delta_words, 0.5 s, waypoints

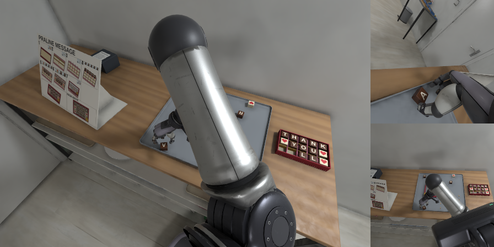R -84 579 365, -4 100 0, -100 -4 -7, 27, tips 13 12 104, 13 67 106, 6 36 62, -9 34 55. Base. Head -46 52. Camera 1426, 0 78 62, 100 0 0

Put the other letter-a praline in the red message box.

R left 2 down 5 near 1 tipaway 0 close 2t500502500i500498500m500500500r500500500 B500500500
